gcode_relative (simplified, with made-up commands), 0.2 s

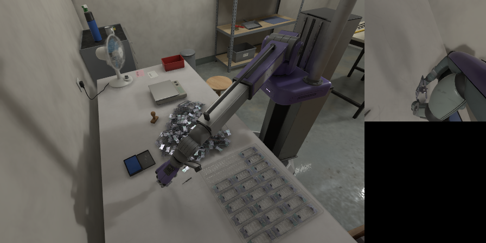R 784 372 46, 17 -28 -95, 85 52 0, 15, tips 15 21 123, 15 70 123, 7 33 78, -8 30 70, -17 31 62. Base. Camera 753 825 819, -12 -73 -68, -97 24 -9

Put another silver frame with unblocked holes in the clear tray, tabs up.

G91 G1 X-3.4 Y6.1 Z-10.6 A12.0 B7.5 C0.7 S0.3
